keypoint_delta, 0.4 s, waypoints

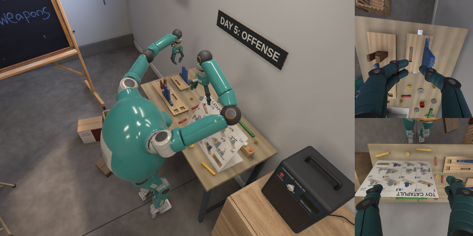R 126 797 879, 0 100 0, -51 0 86, 126, tips 0 -75 146, 12 74 147, -12 74 147. L -5 990 1493, 0 100 0, 86 0 51, 21, tips 0 20 145, 12 -19 147, -12 -19 147. Base. Camera 1204, 0 75 66, 100 1 0

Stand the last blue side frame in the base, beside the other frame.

R505502503499500499499500499 L505503502494500497502500502t500500500i500500500m500500500 B527503467
